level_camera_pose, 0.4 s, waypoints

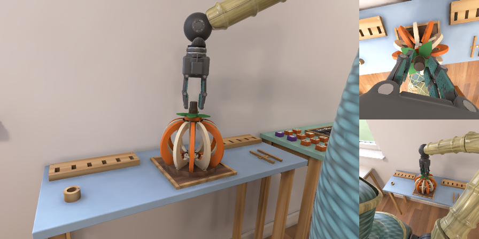R 49 117 716, -1 100 0, 100 1 3, 37. Camera 348, 1 24 97, 100 -3 0
R512529429499600500600501503037

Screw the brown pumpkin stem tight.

R512530429500600499561501579037
